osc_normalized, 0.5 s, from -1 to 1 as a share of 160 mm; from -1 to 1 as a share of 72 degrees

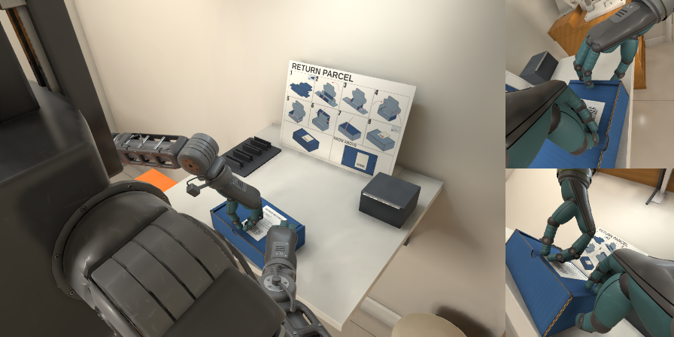R 393 -77 881, 51 32 -80, 67 44 60, 40, tips 15 20 124, 21 74 125, 4 75 124, -12 75 122. L 385 30 896, -6 8 -99, -61 79 11, 1, tips 16 -38 123, 21 -53 123, 4 -56 123, -13 -60 122. Base. Camera -43 -448 1525, 58 57 -58, 66 -74 -8

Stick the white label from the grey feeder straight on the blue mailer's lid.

[0.000, 0.000, 0.000, 0.000, 0.000, 0.000, 0.20, 0.000, 0.000, 0.000, 0.000, 0.000, 0.000, 0.006, -0.007, 0.006, 0.000, 0.000, 0.000, 0.050, -0.206, 0.006, 0.000, 0.000, 0.000, 0.68, -0.007, 0.062, 0.021, 0.004, -0.077, 0.017, 0.001, -0.045, 0.017, 0.000, 0.000, 0.000, 0.000, 0.000, 0.000]
